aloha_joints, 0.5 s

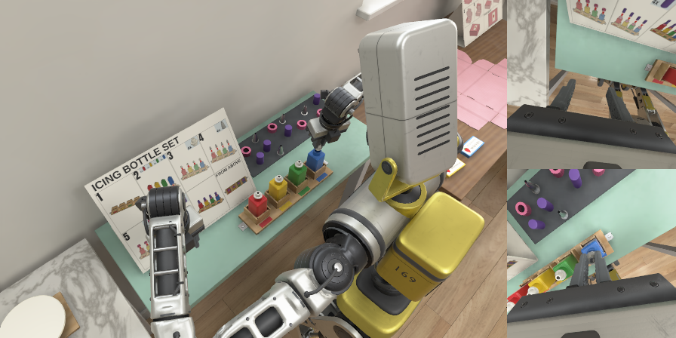R joints 98 46 -87 136 -92 97 -68, 333 -154 149, 21 -9 -97, -39 -92 0, 13. L joints 113 87 -93 122 101 -106 34, 320 370 193, 1 0 -100, -5 -100 0, 57. Torso joints 411. Base. Camera -37 497 947, 43 -43 -79, -70 -71 0
[1.968, 1.510, -1.624, 2.121, 1.767, -1.845, 0.589, 0.52, 1.717, 0.806, -1.520, 2.366, -1.602, 1.695, -1.189, 0.12, 0.411, 0.000, 0.000, 0.000]

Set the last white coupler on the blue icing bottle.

[1.968, 1.511, -1.624, 2.121, 1.767, -1.844, 0.589, 0.52, 1.680, 0.808, -1.548, 2.374, -1.657, 1.674, -1.184, 0.00, 0.411, 0.000, 0.000, 0.000]
